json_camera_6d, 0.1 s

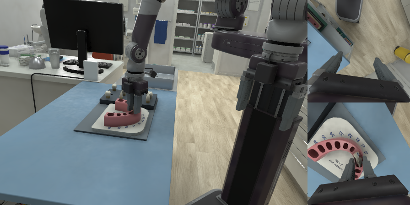R -79 25 856, -7 92 39, 78 29 -55, 26. L 240 25 479, -8 92 39, 56 36 -75, 94. Base. Camera 439, 8 -92 -39
{"right": {"position": [-0.079, 0.025, 0.856], "rotation": [0.620, -0.265, 0.738, 0.781, 0.291, -0.552], "gripper": 0.026}, "left": {"position": [0.240, 0.025, 0.479], "rotation": [0.825, -0.160, 0.542, 0.560, 0.362, -0.745], "gripper": 0.094}, "base": [0.000, 0.000, 0.000]}

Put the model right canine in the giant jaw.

{"right": {"position": [-0.080, -0.006, 0.853], "rotation": [0.592, -0.275, 0.757, 0.803, 0.282, -0.525], "gripper": 0.029}, "left": {"position": [0.241, 0.025, 0.479], "rotation": [0.825, -0.159, 0.543, 0.560, 0.362, -0.745], "gripper": 0.094}, "base": [0.000, 0.000, 0.000]}
